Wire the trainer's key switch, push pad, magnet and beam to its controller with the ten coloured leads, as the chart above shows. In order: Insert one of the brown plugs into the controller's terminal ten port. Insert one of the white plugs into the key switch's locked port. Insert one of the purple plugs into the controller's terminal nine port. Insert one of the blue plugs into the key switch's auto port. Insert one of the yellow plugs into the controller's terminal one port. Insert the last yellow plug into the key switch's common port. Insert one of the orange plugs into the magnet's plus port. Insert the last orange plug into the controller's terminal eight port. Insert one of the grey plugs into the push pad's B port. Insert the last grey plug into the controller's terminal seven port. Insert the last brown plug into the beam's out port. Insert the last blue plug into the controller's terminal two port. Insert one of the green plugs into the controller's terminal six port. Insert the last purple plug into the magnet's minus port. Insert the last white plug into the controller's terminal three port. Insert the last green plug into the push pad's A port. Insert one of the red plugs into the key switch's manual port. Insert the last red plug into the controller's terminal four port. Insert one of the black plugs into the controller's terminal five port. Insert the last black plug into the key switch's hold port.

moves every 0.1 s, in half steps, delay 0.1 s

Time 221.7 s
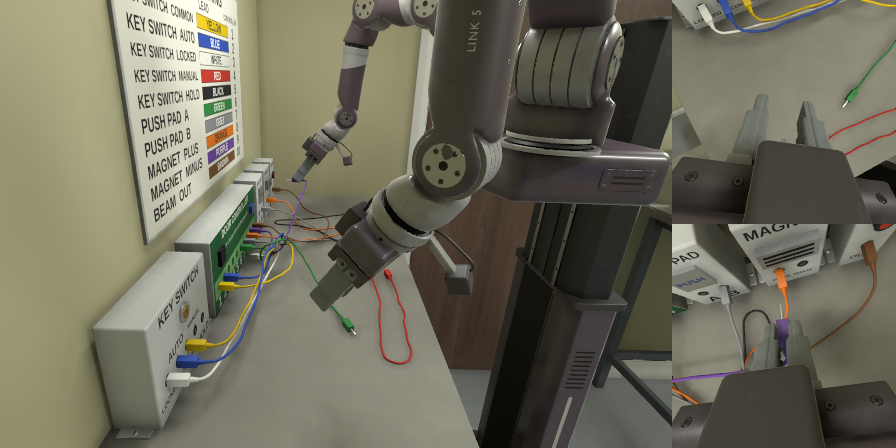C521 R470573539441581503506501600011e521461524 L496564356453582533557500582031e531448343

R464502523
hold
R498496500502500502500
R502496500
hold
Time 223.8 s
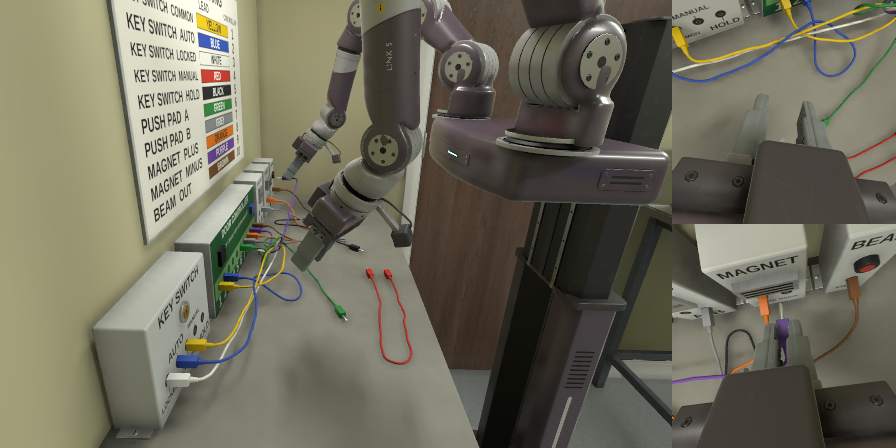C521 R463574546441581501502500600011e518464527 L485568395453584528551500586031e515451381

L468512615498494500500
L468510615498494498500
L468510615500494498500
L468510615500494500500
L470510609500494500500
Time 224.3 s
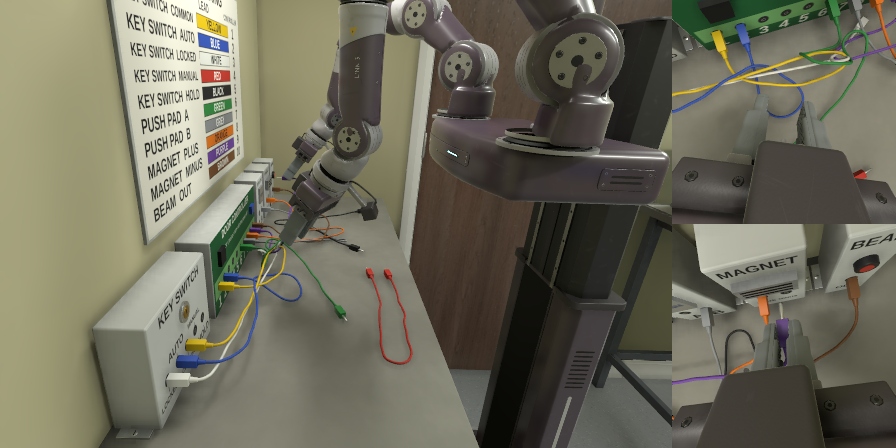C521 R463574546441581501501500600011e518464527 L477571422452585524546501589031e515454405

L475508596
L480506576502496500500
L489504543
hold
hold
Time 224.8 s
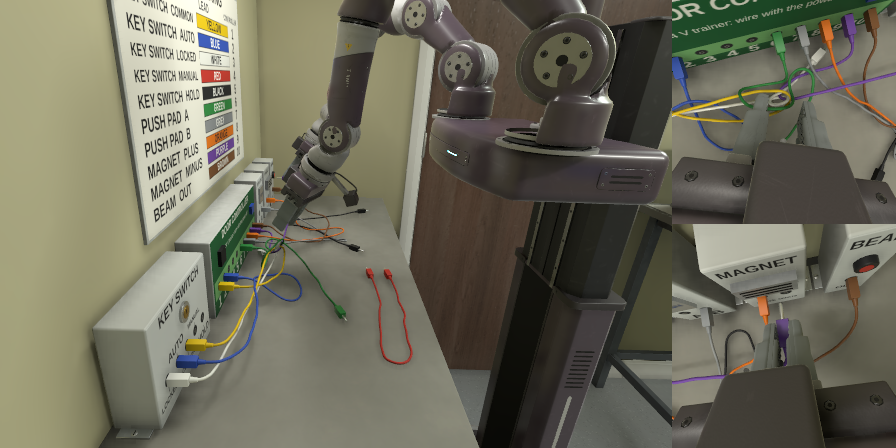C521 R463574546441581501501500600011e518464527 L471574445452585522542500591031e517459421

hold
hold
hold
L502498498
L500498496
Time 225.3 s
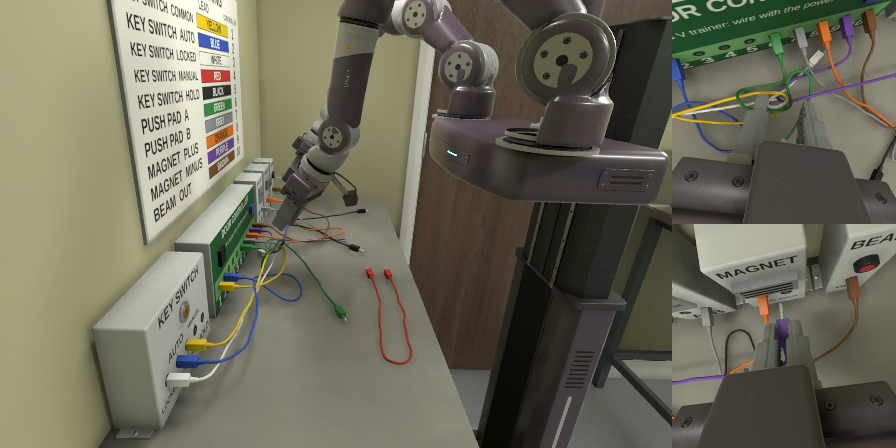C521 R463574546441581501501500600011e518464527 L471574445452585522542500591031e517459421

hold
L502498496
hold
hold
hold
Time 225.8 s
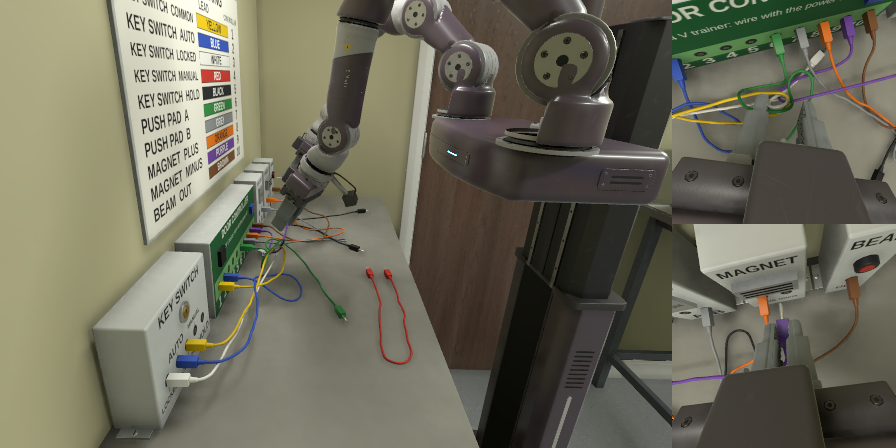C521 R463574546441581501501500600011e518464527 L471574445452585522542500591031e517459420

hold
L496498478500524500496
L493500456502546502493
L491500438504560502500
L493500436504564502497
